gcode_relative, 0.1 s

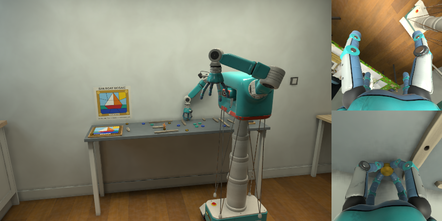R 250 -668 18, 0 0 -100, 86 -51 0, 24, tips 0 -18 123, 19 0 122, 0 19 122, -19 0 123. L 388 429 485, 0 0 -100, 0 -100 0, 126, tips 0 73 123, 73 0 123, 0 -73 123, -73 0 123. Base. Camera 838 1579 738, -15 -95 -26, -99 16 -2

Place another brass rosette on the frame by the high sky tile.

T1 G91 G1 X7.1 Y7.6 Z15.0 A0.0 B0.0 C0.0 S9.3
